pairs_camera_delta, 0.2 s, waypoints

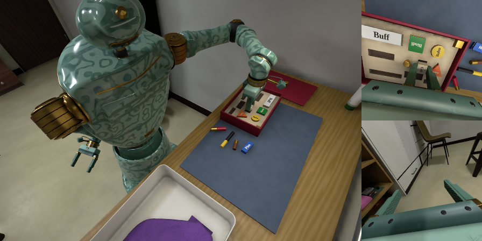R -560 262 1002, -31 88 -37, -93 -19 33, 110. L 299 -65 774, 8 66 74, -63 61 -48, 23. Base. Camera 1367, -9 -66 -74

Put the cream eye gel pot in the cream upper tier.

L: position x=+1 y=+5 z=+5 grip=-6 | base forward=+0 left=+0 turn_left=+0.0
